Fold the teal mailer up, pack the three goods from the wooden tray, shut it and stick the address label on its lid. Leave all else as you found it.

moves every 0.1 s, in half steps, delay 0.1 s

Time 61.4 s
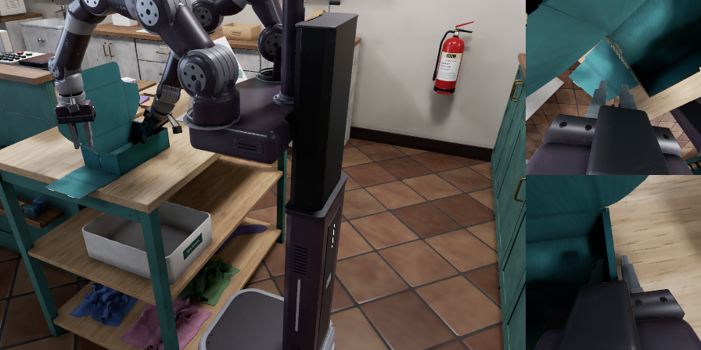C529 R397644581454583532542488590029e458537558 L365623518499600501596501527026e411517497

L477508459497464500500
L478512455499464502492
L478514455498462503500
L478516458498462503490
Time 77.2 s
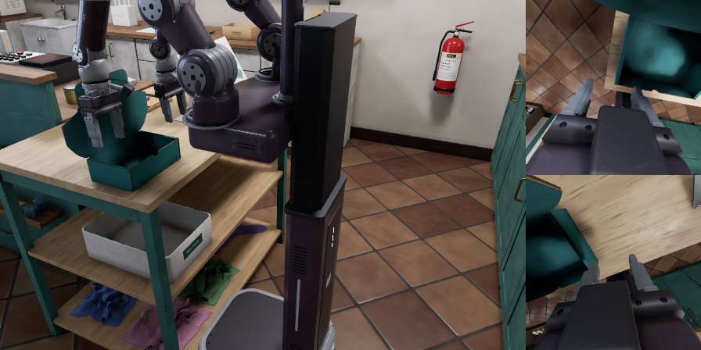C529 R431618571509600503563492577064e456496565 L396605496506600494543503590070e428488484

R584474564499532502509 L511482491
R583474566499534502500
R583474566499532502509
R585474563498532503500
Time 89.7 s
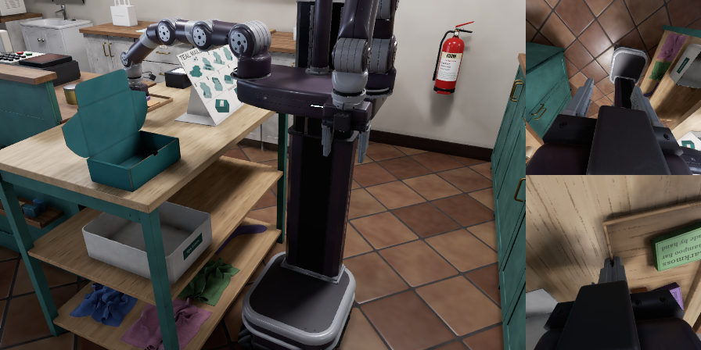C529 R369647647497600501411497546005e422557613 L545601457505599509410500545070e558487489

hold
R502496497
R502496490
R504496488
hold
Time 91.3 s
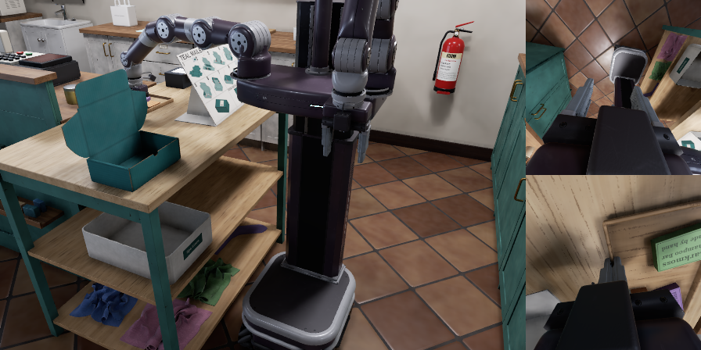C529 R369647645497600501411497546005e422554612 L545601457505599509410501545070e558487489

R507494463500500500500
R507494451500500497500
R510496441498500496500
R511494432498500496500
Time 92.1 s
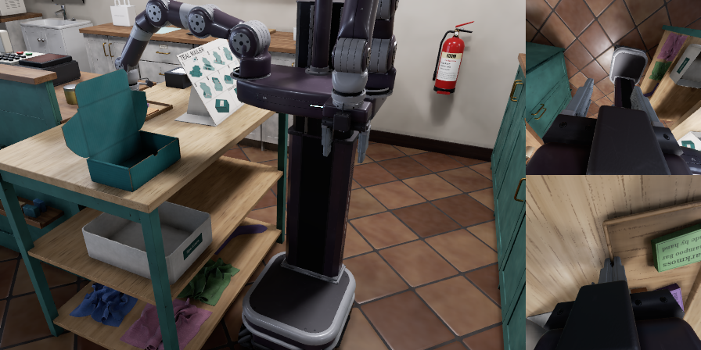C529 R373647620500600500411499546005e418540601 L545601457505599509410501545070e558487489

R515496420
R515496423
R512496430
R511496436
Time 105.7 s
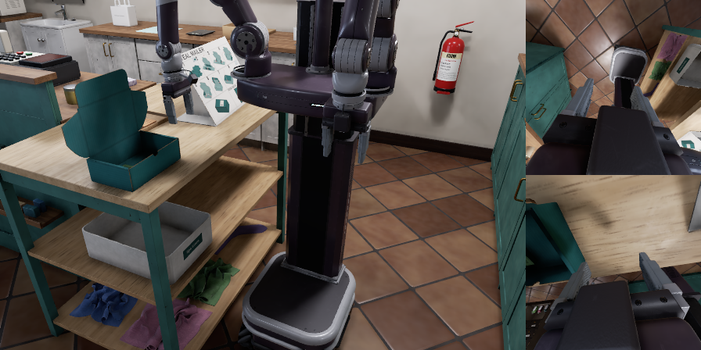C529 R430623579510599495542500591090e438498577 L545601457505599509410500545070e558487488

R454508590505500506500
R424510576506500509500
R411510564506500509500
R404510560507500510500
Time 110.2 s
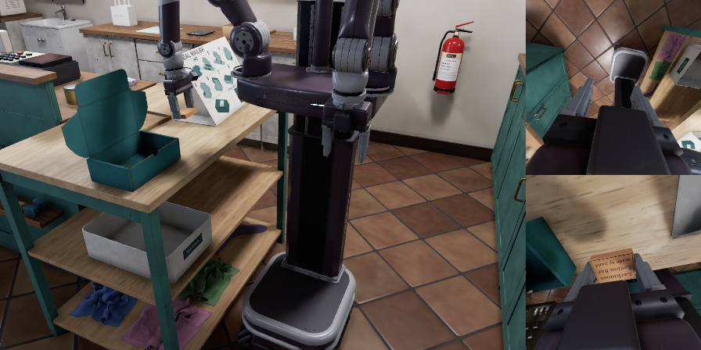C529 R430624581512599496544498590070e437498578 L546601457505600509410501545070e558487488

R456498403501498508500
R446498406500498510500
R441498407499498512500
R441498407500498510500
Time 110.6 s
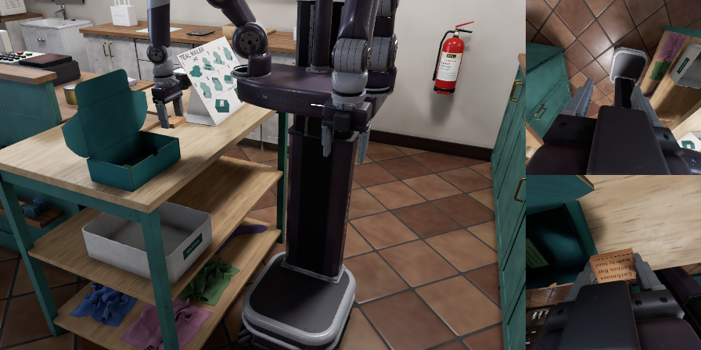C529 R421624561506600499543498590070e435499561 L545601457505599509411501545070e558487488

R443500408500498510500
R446514418
R452532432499500504500
R472554460
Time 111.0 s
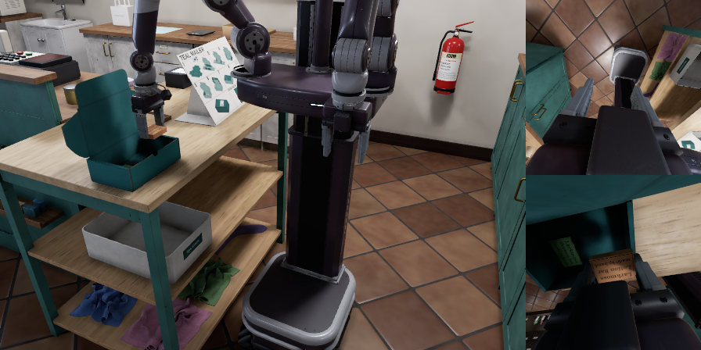C529 R410625544501600501542499591070e433503551 L545601457505599509411500545070e558487488

R490570486
R500576497
R502572501
R503552502
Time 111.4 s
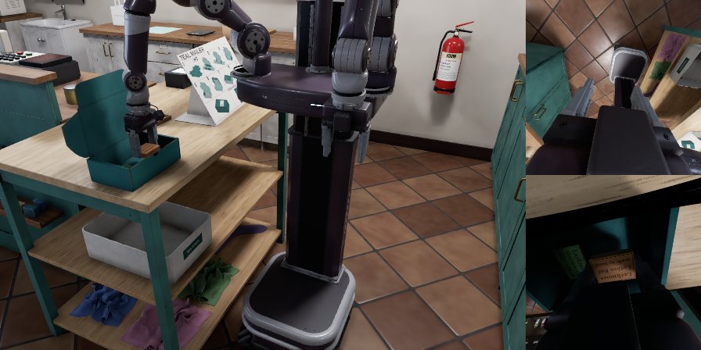C529 R406639539500600500542499591070e425515546 L545601457505599509410500545070e558487488

R502530501
R503512500
hold
hold
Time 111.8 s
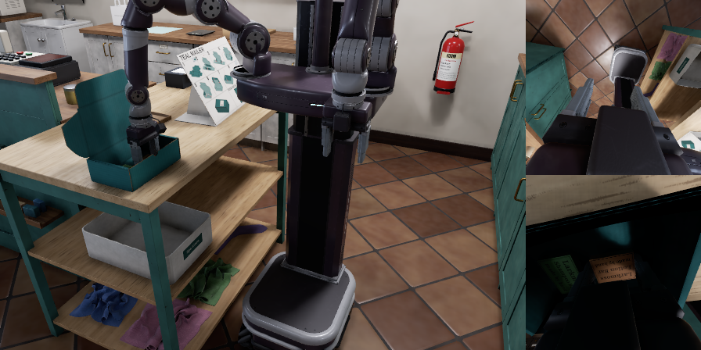C529 R406647539500600500542500591070e422522545 L545601457505599509410500545070e558487488

hold
R502500501500500500511
hold
hold
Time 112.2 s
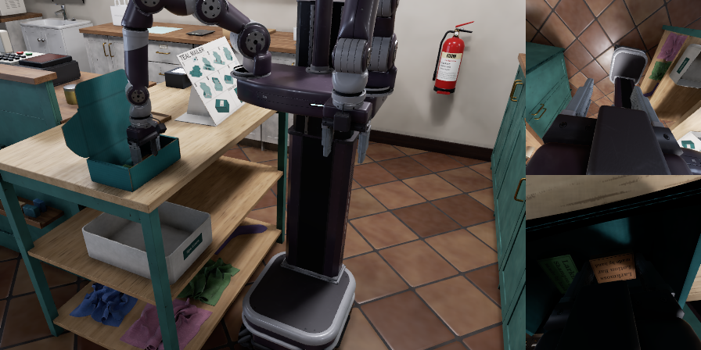C529 R406648539500600500542500591081e422522545 L545601457505599509410500545070e558487488

hold
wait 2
R503490502
R502452501
R503410502
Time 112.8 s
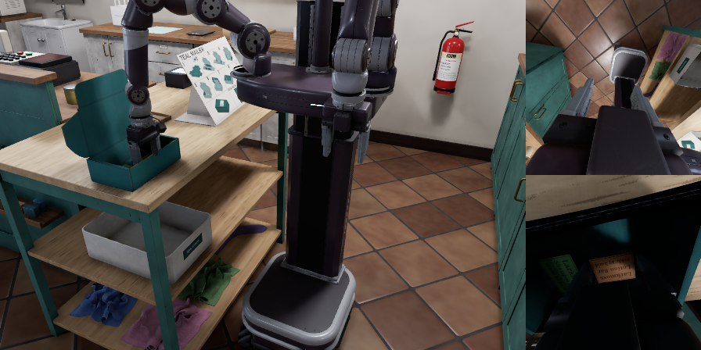C529 R406644539500600500542500591080e424519545 L545601457505599509410501545070e558487488

R515394510
R529402525500502500497
R544436553499512494500
R557472579499524492500
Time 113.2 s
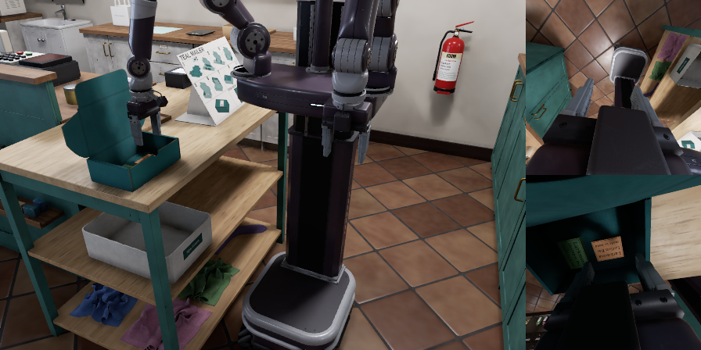C529 R411625545500600500545500589077e434502552 L546601457505599509411500545070e558487488

R561492594500530490500
R562496600501532488497
R562496600500532490500
R563498598500532490500
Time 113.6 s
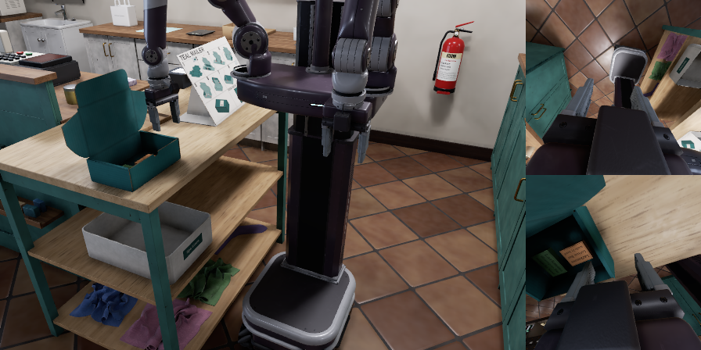C529 R421624562506600498561498579074e435499563 L545601457505599509410500545070e558487488

R560498599501532488500
R552500600501532488497
R526502599502534494500
R491504592506536499500
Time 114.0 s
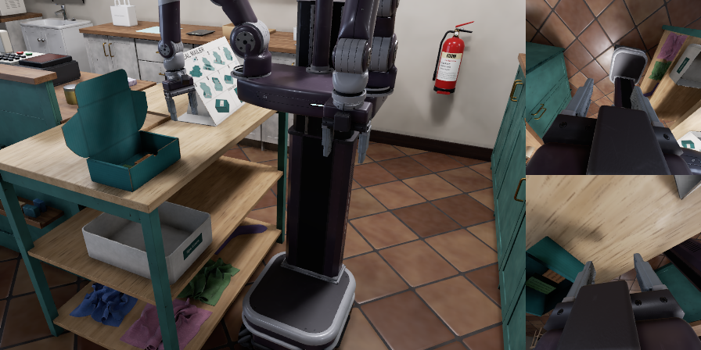C529 R432624583512599494578494562072e438498581 L546601457505599509410500545070e558487488

R453506580508536503500
R423510571510536507500
R408510565510534510500
R403510561509532511500
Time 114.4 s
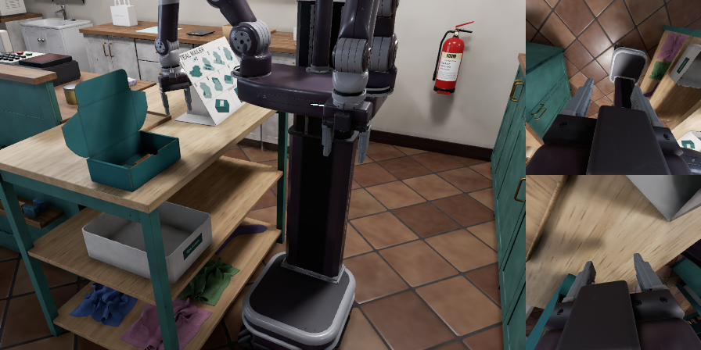C529 R420626599508600496592495540072e437502592 L546601457505599509410500545070e558487488

R402510558507532510500
R402512558506532509500
R402510558505532506500
R404510557504532505500
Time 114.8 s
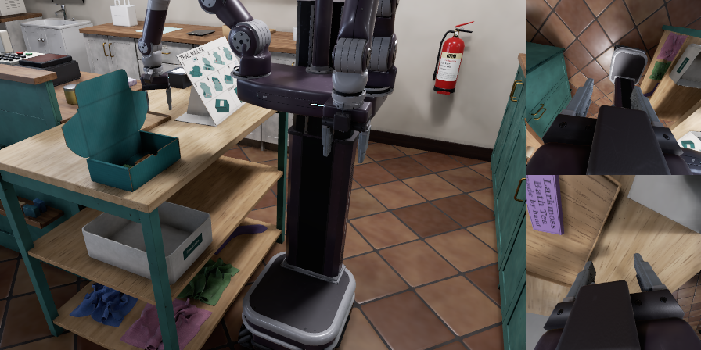C529 R396629613501600499599499514071e429512597 L545601457505599509410500545070e558487488

R405512555502532504500
R406512556500532503500
R405512555500530503500
R411512553500528503500
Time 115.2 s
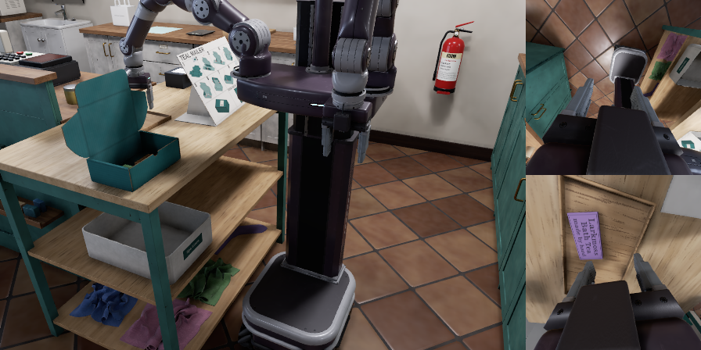C529 R378631623501600500600499494071e424523601 L545601457505599509410500545070e558487488

R445508532500518503500
R480502511
hold
R503498500502502501500
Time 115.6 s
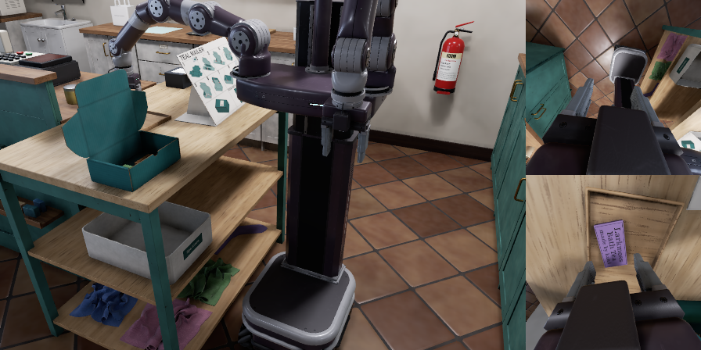C529 R368633629500600499599500483071e420536603 L545601457505599509410501545070e558487488

hold
hold
hold
hold
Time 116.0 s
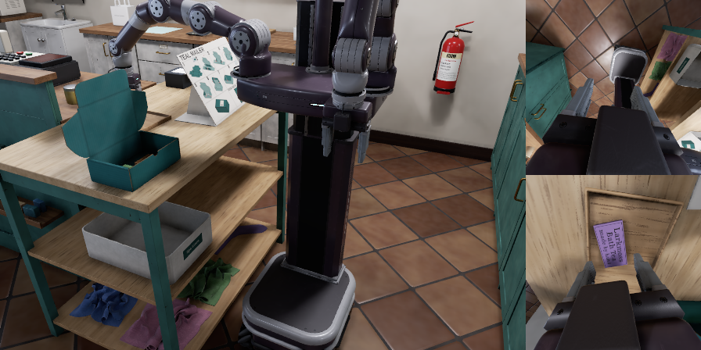C529 R368633629500600500598500482071e420536603 L545601457505599509410500545070e558487488

R506524502500502500500
R509550504500504500500
R507558505
R503550502
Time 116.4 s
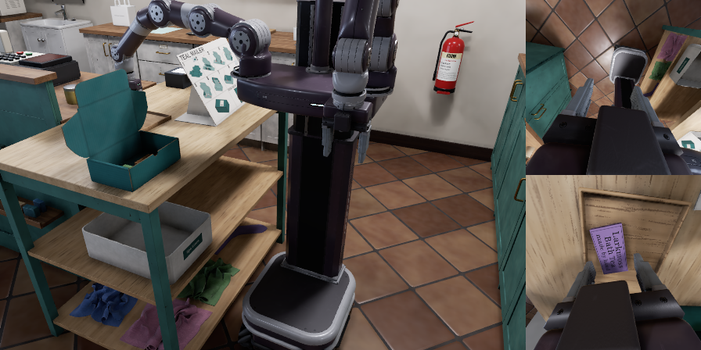C529 R369640629501600500598499481071e419540604 L546601457505599509410500545070e558487488

R502534501
R503520500500500503484
R500508500
hold
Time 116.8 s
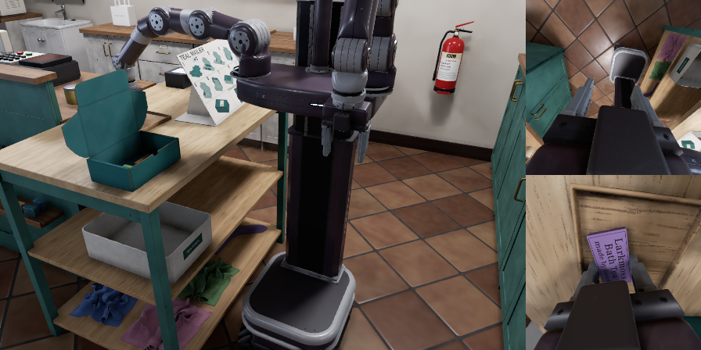C529 R369647630500600500598500481056e418547604 L545601457505599509410500545070e558487488

R500500500500500500497
hold
R500500500500500500490
hold
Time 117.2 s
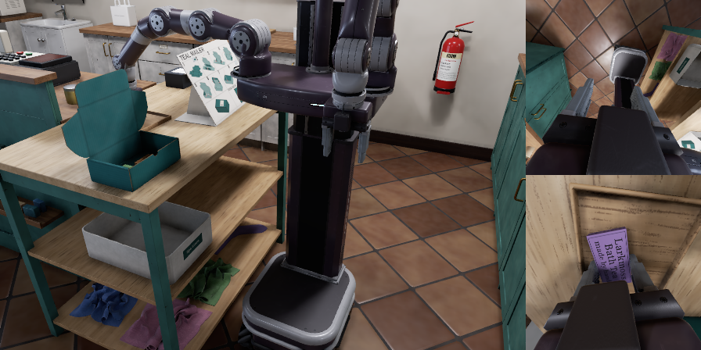C529 R369647630500600500598500481055e418548605 L546601457505599509411500545070e558487488

hold
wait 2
R507462497
R517430493
R549430479500502500500
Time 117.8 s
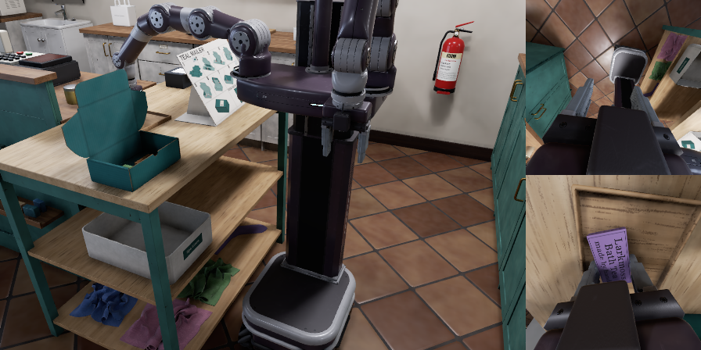C529 R369642629499600500598501481054e419545604 L545601457505599509410501545070e558487488

R584450464500504500500
R602462457500506497500
R603470455498506496500
R601474454498506496500
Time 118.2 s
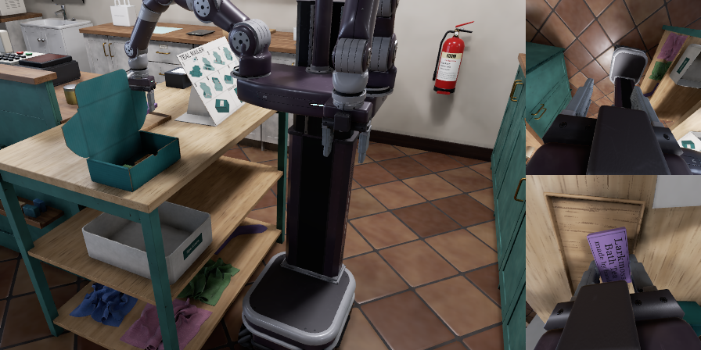C529 R389632621499600501597501477054e427519601 L546601457505599509410500545070e558487488

R601478451498504496500
R602480449496504492500e529444486 Le502500501
R604480446495506489500
R604482446494506488500
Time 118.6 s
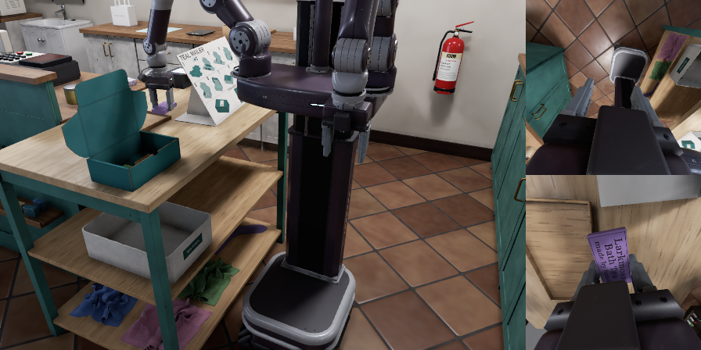C529 R407628612502600499597498474054e433509598 L546601457505599509410501545070e558487488

R602484445494506488500
R599486440494506488500
R592486433494506488500
R564486416496506492500
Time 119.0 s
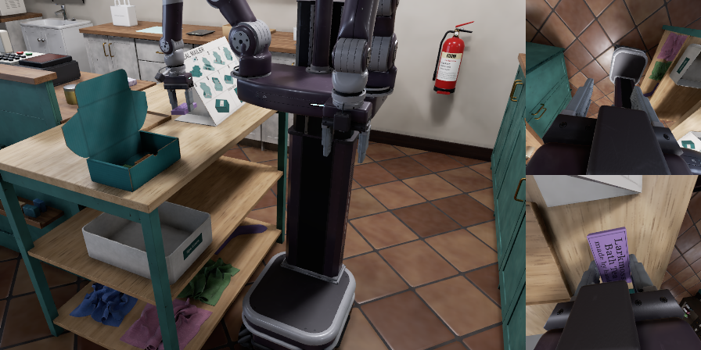C529 R430625598510599495595489470054e440500593 L546601457505599509411501545070e558487488

R530490401500506497500
R492494397502506501500
R462496397501506506500
R447498401500504507500
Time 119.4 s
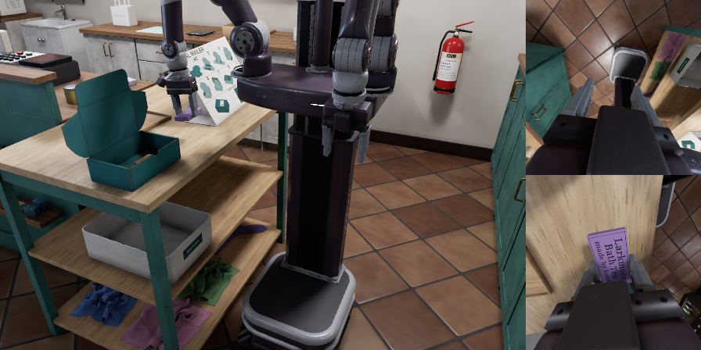C529 R431624577510599496593489465054e437498577 L546601457505600509411501545070e558487488

R443498404500504507500
R443496404500506507500
R442496402501506508500
R443496401501504508500
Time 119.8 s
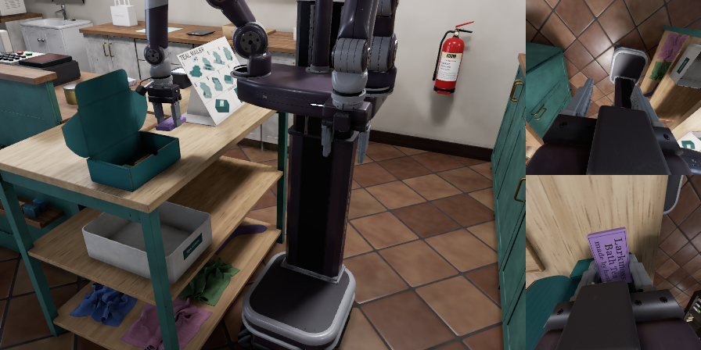C529 R420624559506600498592494462054e435499565 L545601457505600509411501545070e558487488

R443496401501504508500
R443500404501504506500
R449508410501504506500
R459532430
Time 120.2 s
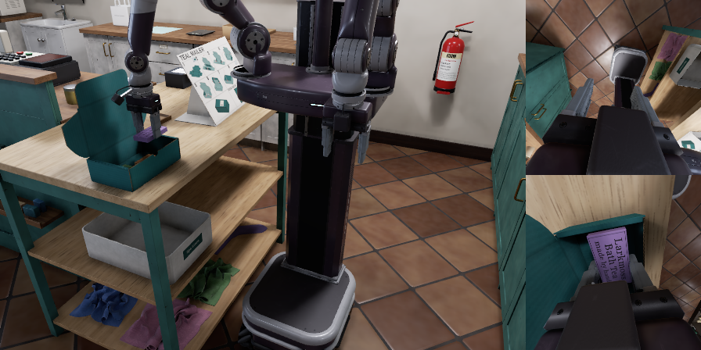C529 R407625537501600501591499459054e433504547 L545601457505599509411500545070e558487488

R470556452
R483570476
R495570494
R502554501
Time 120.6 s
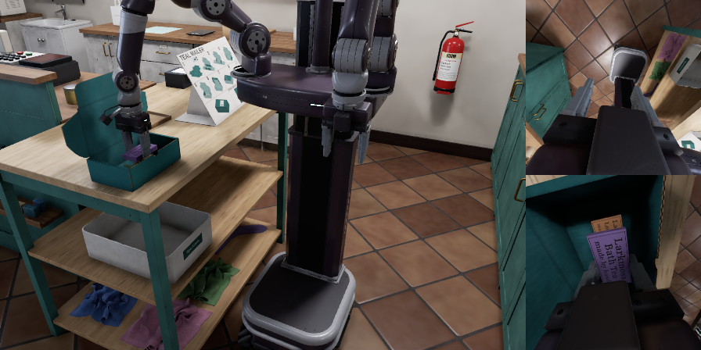C529 R403637530501600501591499459054e428513541 L545601457505599509410500545070e558487488

R502530501
R503512500
hold
hold
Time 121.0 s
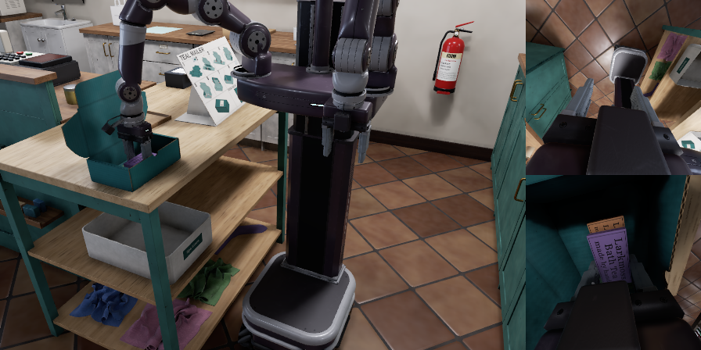C529 R403643530499600500591501459054e425519540 L546601457505600509410500545070e558487488

hold
R504504501501500498511
hold
R502500501500500500500
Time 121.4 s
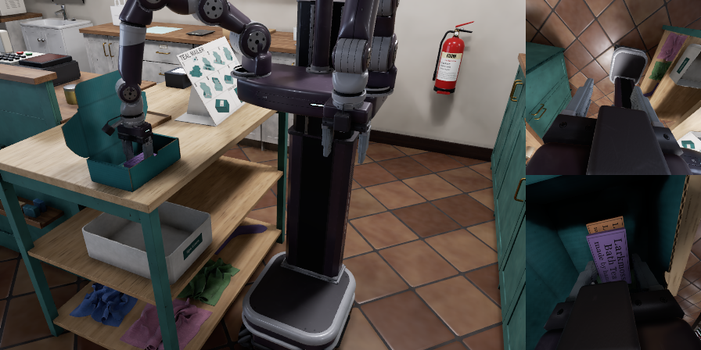C529 R403643530500600500591500458065e425520540 L545601457505599509410500545070e558487488

hold
hold
hold
R502474501
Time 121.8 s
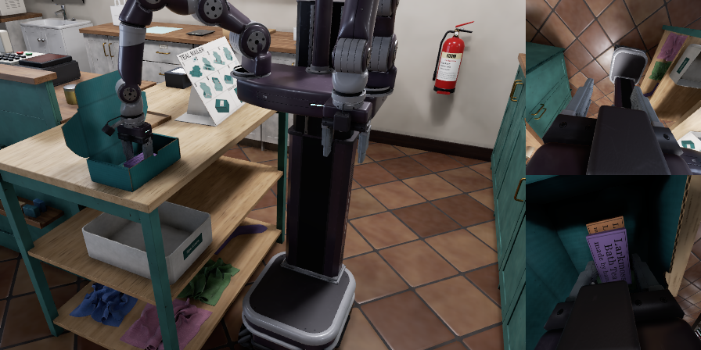C529 R403643530500600500591500458065e425520540 L545601457505599509410500545070e558487488

R503430500
R512406514500500500497
R531414539500500497497
R547442565498500496492
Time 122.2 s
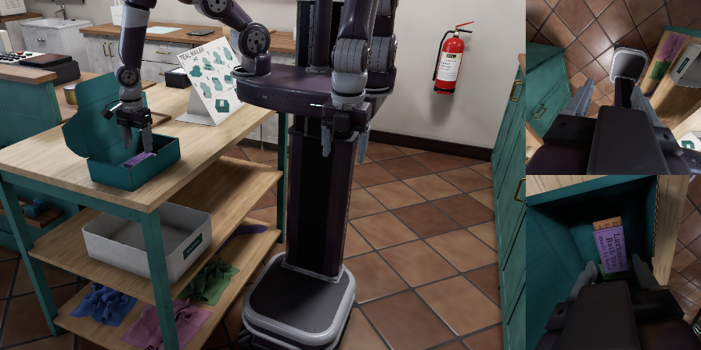C529 R405627534500600500591500459062e432506545 L545601457505599509411500545070e558487488

R555474585497500493500
R558494598497502493495
R559498600497502493500
R559498600499502492494
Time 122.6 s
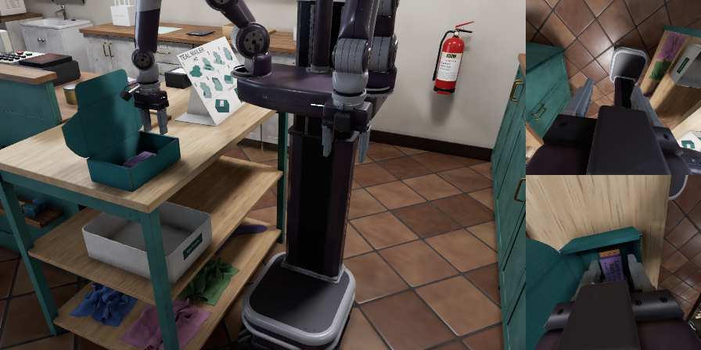C529 R415624550503600497591496458052e434501555 L545601457505599509410500545070e558487488

R561498602499502492500
R562498600497500493494e503492578 Le502500501
R562498600499500494500
R558500602500502493494
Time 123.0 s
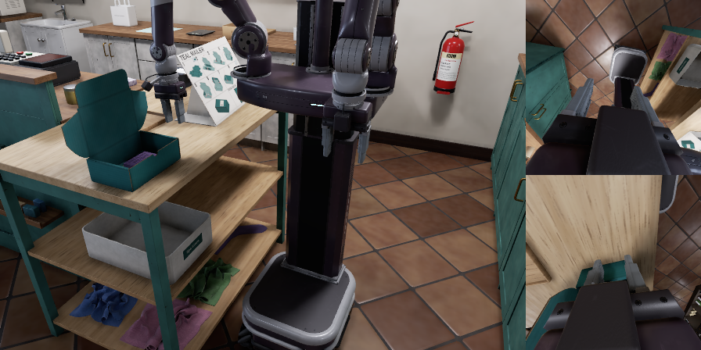C529 R428623574508599494590490458040e437498576 L546601457505599509410500545070e558487488

R551502605499502492500
R528502603
R488504600504502498500
R448506591508502503500
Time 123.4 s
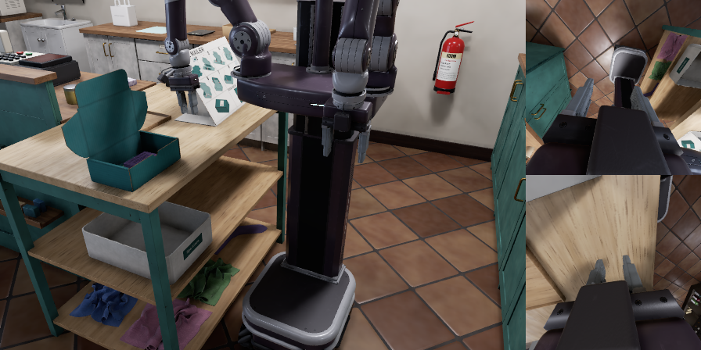C529 R432624595511599492589487457034e440499593 L546601457505599509410500545070e558487488

R420508576507502507500
R406508564507500507497
R402508558507500507500
R399510553507502510500
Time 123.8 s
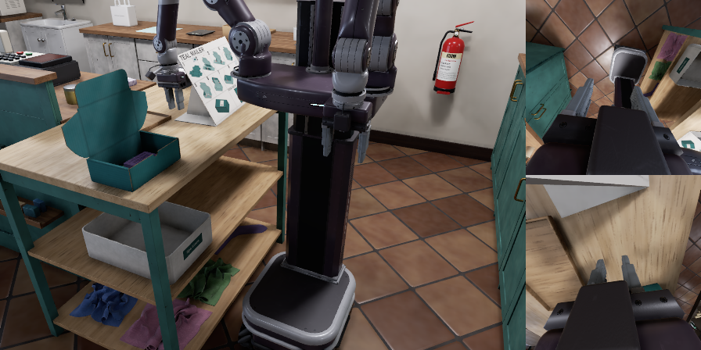C529 R416626608508600496589491456031e437503597 L545601457505599509410500545070e558487488

R396512544506502512500
R400514517505502511500
R409518480504502508500
R424520444
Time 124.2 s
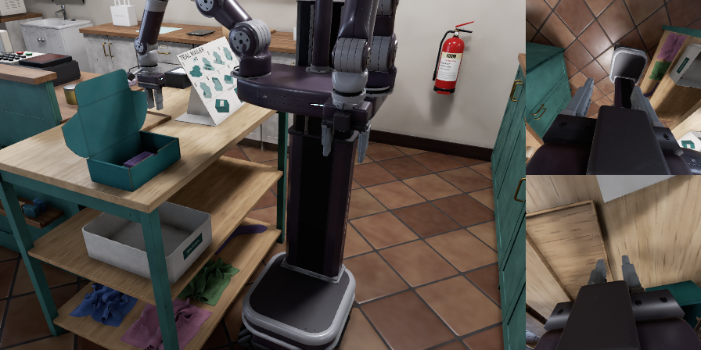C529 R395629614502600499589498454031e430512598 L545601457505600509410500545070e558487488

R439520423
R452520412
R456522410
R466516430
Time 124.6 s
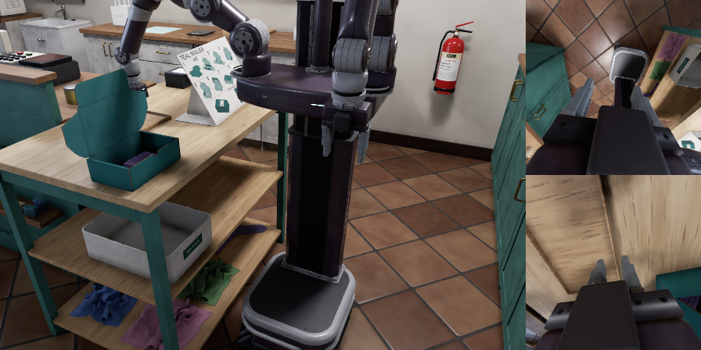C529 R381634595501600501589499454031e420520585 L545601457505599509410500545070e558487488

R484508464499502502500
hold
hold
hold
